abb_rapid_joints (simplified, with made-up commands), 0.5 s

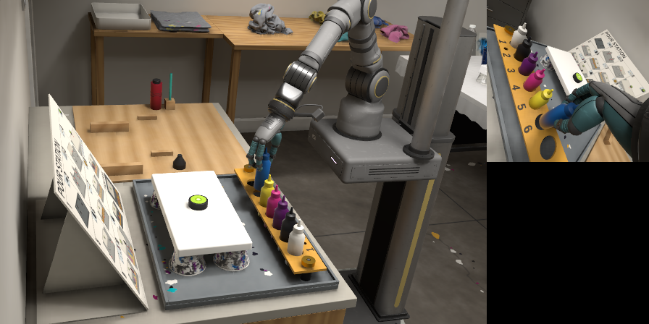R joints -26 22 15 100 -26 24 29, 464 323 127, 0 0 -100, 86 51 0, 24, tips 12 19 105, 19 57 106, 3 56 105. Torso joints 554. Base. Camera 884 1469 741, -27 -85 -45, -96 26 10
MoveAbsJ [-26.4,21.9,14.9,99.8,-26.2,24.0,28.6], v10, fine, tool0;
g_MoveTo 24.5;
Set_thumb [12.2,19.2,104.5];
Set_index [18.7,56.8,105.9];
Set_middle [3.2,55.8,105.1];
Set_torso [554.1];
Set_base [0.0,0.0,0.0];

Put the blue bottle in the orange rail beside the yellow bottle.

MoveAbsJ [-25.9,22.4,14.5,101.7,-26.0,20.1,29.1], v20, fine, tool0;
g_MoveTo 10.0;
Set_thumb [14.5,40.7,98.4];
Set_index [16.7,41.3,100.9];
Set_middle [3.9,49.6,103.0];
Set_base [-0.1,0.2,0.0];
